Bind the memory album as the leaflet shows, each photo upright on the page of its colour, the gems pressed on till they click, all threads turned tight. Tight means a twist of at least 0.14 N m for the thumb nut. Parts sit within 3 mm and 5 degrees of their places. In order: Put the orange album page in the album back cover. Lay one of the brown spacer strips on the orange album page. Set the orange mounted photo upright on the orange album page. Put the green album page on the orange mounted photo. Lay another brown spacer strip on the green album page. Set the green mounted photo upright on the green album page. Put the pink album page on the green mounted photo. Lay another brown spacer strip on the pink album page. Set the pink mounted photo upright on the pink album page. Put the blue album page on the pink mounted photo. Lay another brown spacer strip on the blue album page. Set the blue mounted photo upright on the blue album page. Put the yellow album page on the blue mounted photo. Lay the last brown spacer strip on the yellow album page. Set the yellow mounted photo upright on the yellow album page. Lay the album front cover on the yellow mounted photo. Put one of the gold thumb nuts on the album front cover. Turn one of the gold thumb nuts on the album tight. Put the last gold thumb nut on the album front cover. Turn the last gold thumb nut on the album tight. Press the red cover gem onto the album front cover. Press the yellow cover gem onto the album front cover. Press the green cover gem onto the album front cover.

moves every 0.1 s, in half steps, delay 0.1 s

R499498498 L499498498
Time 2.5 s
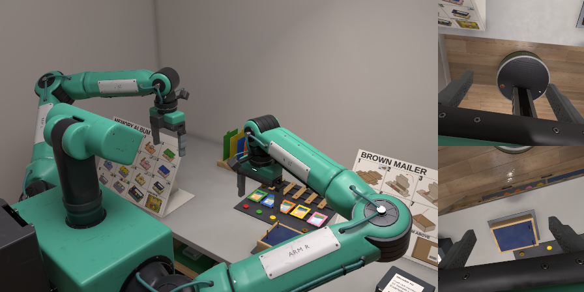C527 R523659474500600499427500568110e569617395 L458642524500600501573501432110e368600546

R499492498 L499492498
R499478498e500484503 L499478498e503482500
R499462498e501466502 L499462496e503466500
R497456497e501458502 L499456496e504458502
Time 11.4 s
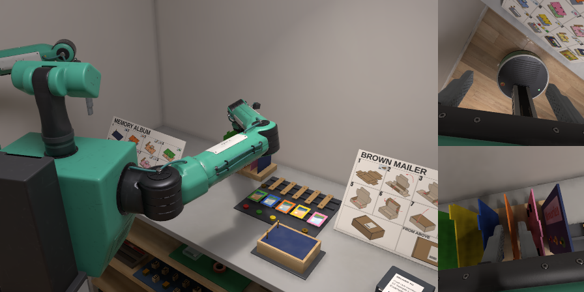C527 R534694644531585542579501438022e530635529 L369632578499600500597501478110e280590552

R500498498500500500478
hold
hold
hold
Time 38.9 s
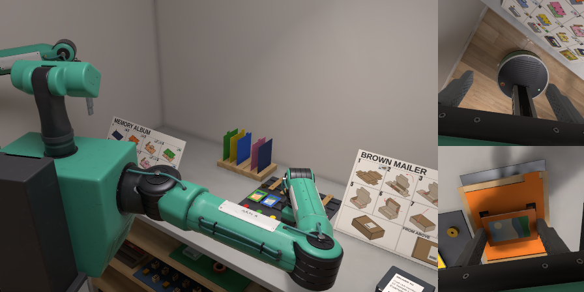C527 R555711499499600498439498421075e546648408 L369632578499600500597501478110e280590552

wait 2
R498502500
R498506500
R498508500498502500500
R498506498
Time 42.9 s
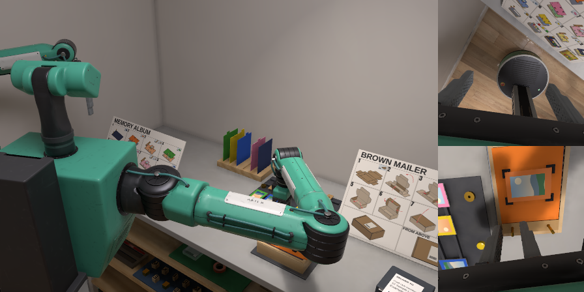C527 R550701517503600498448500414026e553644423 L369632578499600500597501478110e280590552

R467462598502474489500
R467464598502474489500
R467466600502472489500
R467470600502472489500
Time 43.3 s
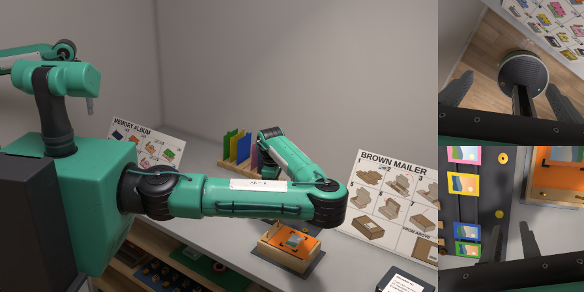C527 R543693539511599500465504406026e559638445 L369632578499600500597501478110e280590552

R467470600504472487500
R469472600504470487500e494468604
R469474600504470487500e488462601
R468472602504470487500e482468602
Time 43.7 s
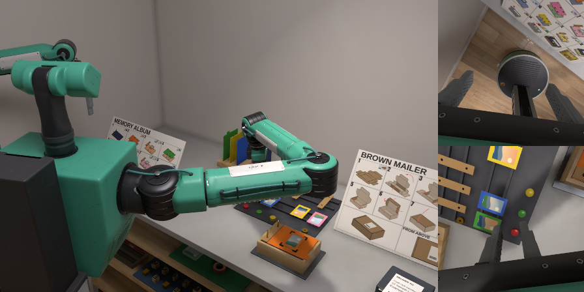C527 R536688561519598505487508401026e559632468 L369632578499600500597501478110e280590552

R466474603502470488500
R468478602502468488500
R468478604504468487500
R468480602504468485500
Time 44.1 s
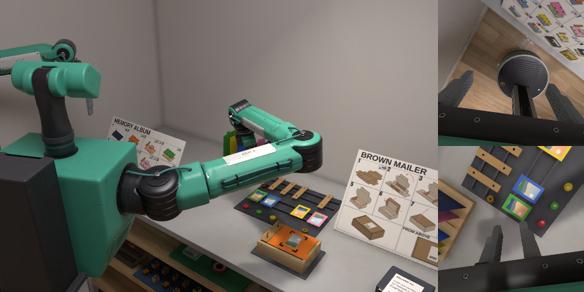C527 R530683583526596512511509401026e554626489 L369632578499600500597501478110e280590552

R468482602504468485500e459482587
R468484604504468487500e455482584
R468484604504468487500
R468486604504466485500
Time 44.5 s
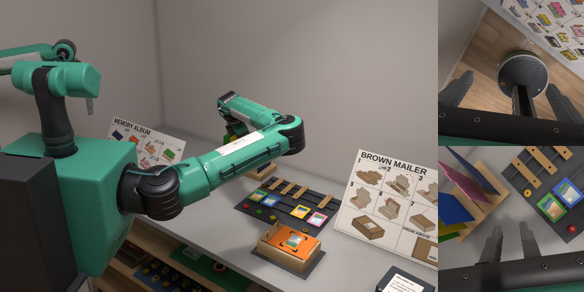C527 R522680606531593521535509407026e545622508 L369632578499600500597501478110e280590552

R468488604504466485500
R468490604504466485500
R468492606504468485500
R468496606504468487500
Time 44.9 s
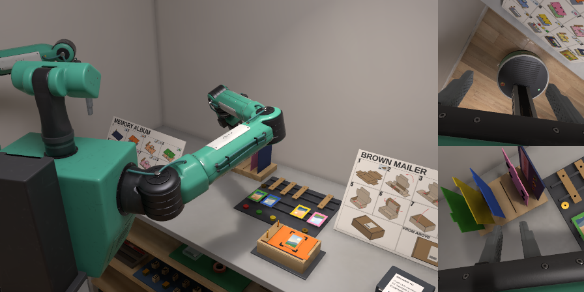C527 R515678629534589530558506419026e533622524 L369632578499600500597501478110e280590551

R470502602504468487500
R473504595504468487500
R479510574504474489500
R486516551505484493500
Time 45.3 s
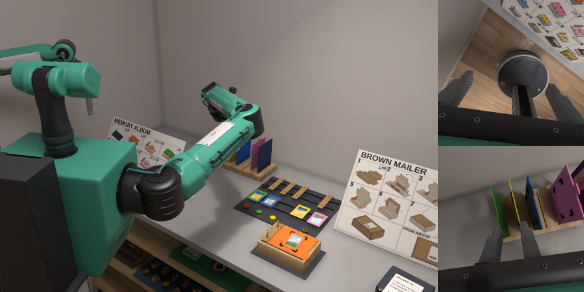C527 R508679651534585540575501434026e519624538 L369632578499600500597501478110e280590551

R496514525503492495500
R501510506
hold
R501500496
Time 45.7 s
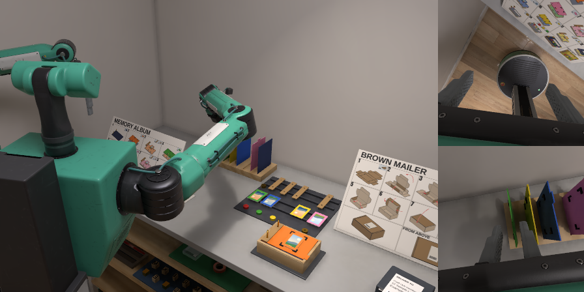C527 R507682656534584543579499438026e513627542 L369632578499600500597501478110e280590551

hold
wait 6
R501498496
hold
hold
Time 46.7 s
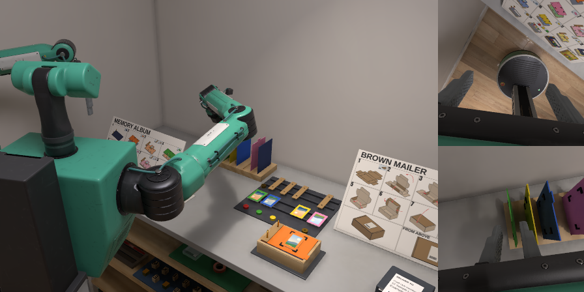C527 R507682656534584543579500438026e513628542 L369632578499600500597501478110e280590551

hold
R504506501500500502496
R509516507
R514530512500500502500
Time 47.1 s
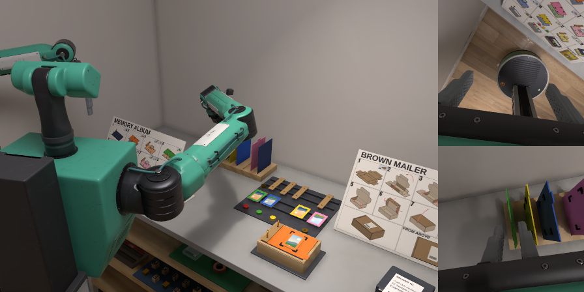C527 R507683656533584543579500438022e513628542 L369632578499600500597501478110e280590551

R517538516500498502500
R517540518
R515536516
R510524511
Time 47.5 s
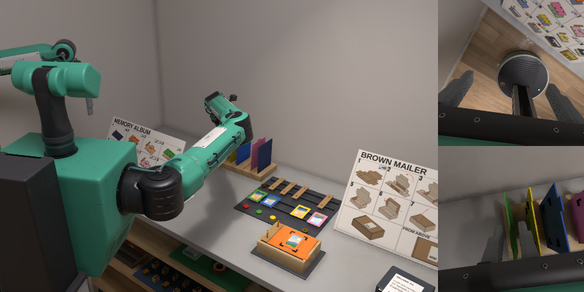C527 R511692660532585543579501439022e511633545 L369632578499600500597501478110e280590551

R505514505
R502504502
hold
hold
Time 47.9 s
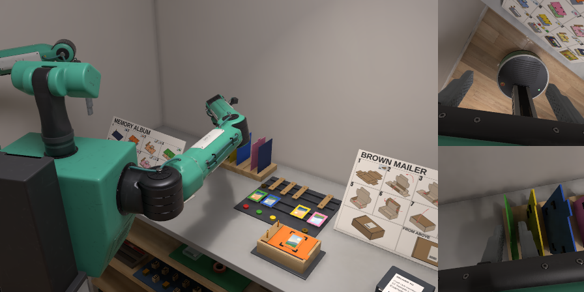C527 R512694662532584543579501439022e508636546 L369632578499600500597501478110e280590551

R501498496500500500478
hold
hold
hold
hold
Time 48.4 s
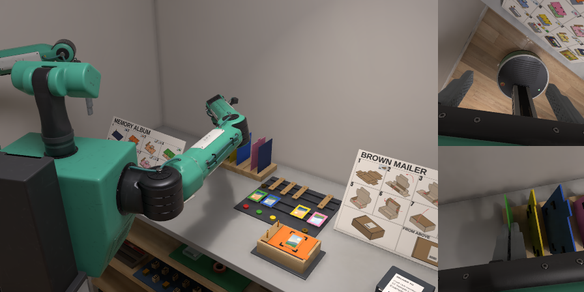C527 R512695662532584543579501439001e508636546 L369632578499600500597501478110e280590551

hold
R501488496
R501476496
R501454496
R501432496500500500500e490464504
R501412496e488454502
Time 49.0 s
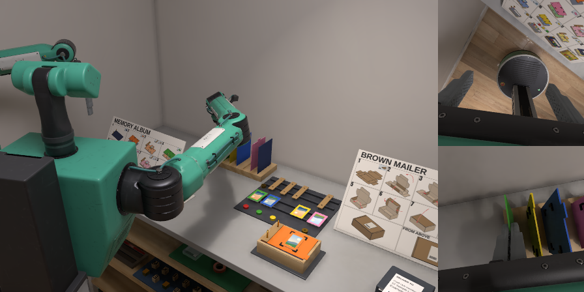C527 R512690662532584543579501439001e509634546 L369632578499600500597501478110e280590551

R499398496e485456504
R499392496
R501392496
R504400487502500502500
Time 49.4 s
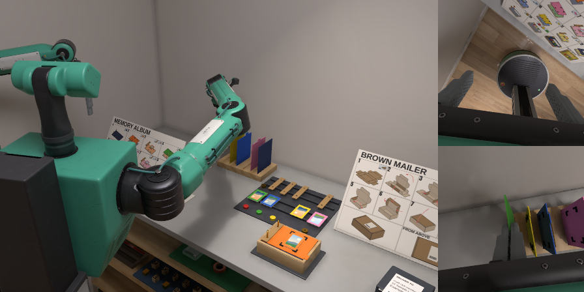C527 R512669662532584543579501439001e508623545 L369632578499600500597501478110e280590551

R506410475505500507500
R512434449510500515500
R519458428517500520500
R526480411522500525500
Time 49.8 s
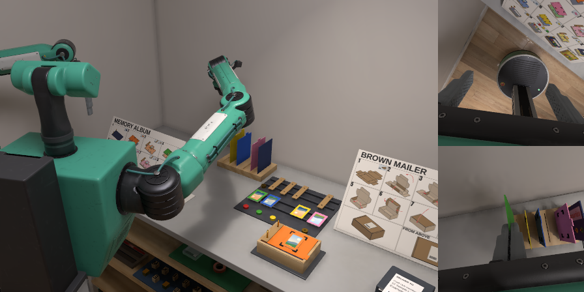C527 R513651657527584546579508439001e514615539 L368632578499600500597500477110e280590551

R525492401523500529500
R524500397521500529500
R524504399521500527500
R524508399521500527500
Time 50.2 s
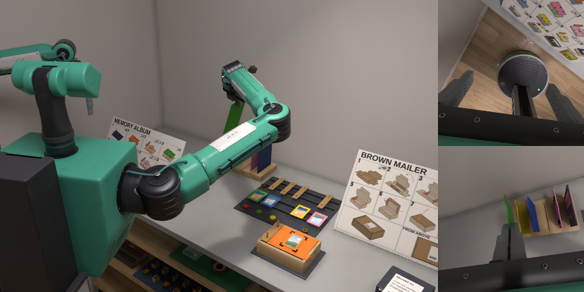C527 R519649637512579560575532442001e539618516 L369632578499600500597501478110e280590551

R527512401519500527500e564538379
R527514401518498525500
R527514401518498525500
R526518399518500523500
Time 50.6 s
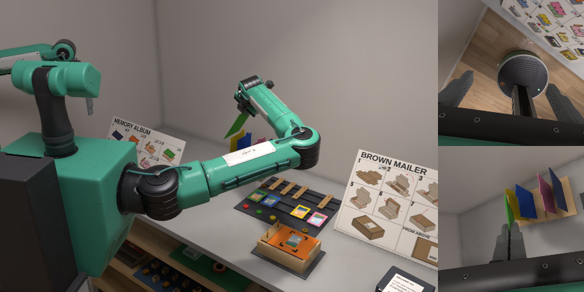C527 R525651616497571571566554448001e554626489 L369632578499600500597501478110e280590552

R527520401518500522500
R529520400516498522500
R529522400516498522500
R527524401515500520500
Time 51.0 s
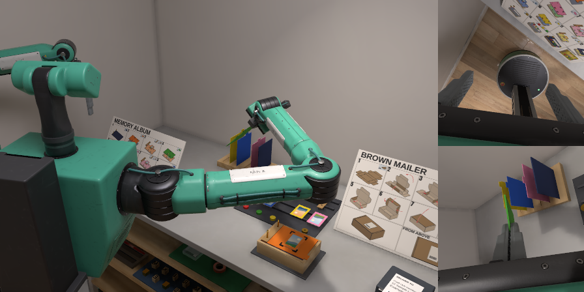C527 R532655595486560579556570456001e560635462 L369632578499600500597501478110e280590552

R527524401515500518500
R529524402515500518500
R529526402513498518500e468516390
R527528405513498516500e463522396
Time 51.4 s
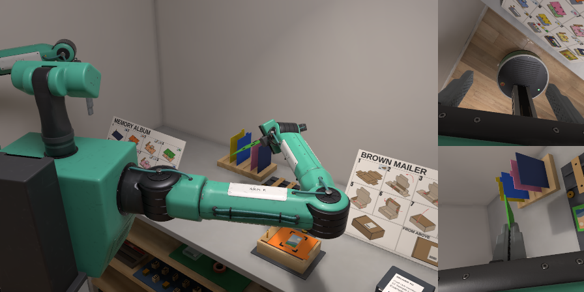C527 R538660574479548585545582465001e557639435 L369632578499600500597501478110e280590552

R527528405512500514500e458530403
R529528402510500513500
R529530402510498513500
R527534405508498513500
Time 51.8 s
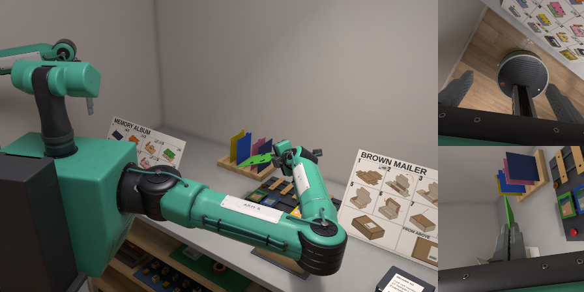C527 R545666553474538589535589472001e548645412 L369632578499600500597501477110e280590552

R527532405508500511500e442560430
R529534404508500511500
R529534404507500509500
R527536405507498507500
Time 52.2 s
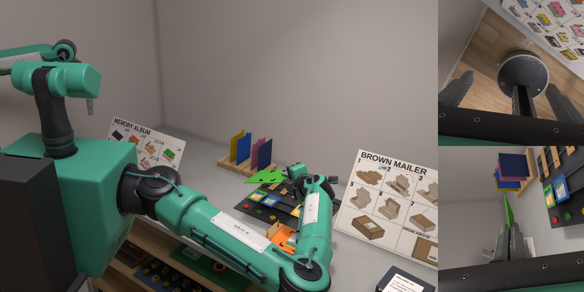C527 R552674533471529591527594478001e536657396 L369632578499600500597501478110e280591552

R527538405505498507500e440546457
R527538405503500506500e444540464
R528538407503500504500
R527540413503500504500
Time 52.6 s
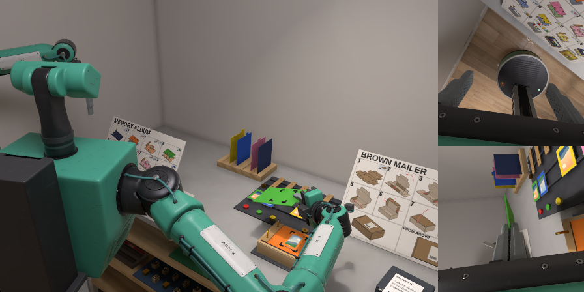C527 R559682513469524592522596482001e523667386 L369632578499600500597501478110e280590552

R522538424
R516534445
R507530468
R502520488e494516503
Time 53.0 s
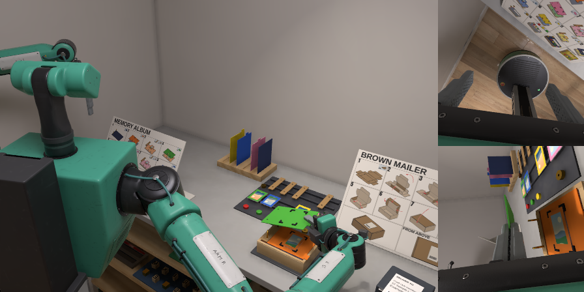C527 R564690497469522592520597484001e515670381 L369632578499600500597501478110e280590552

R499512496e497516505
R498504498e500504502
R498500498e502498500
Re502498500
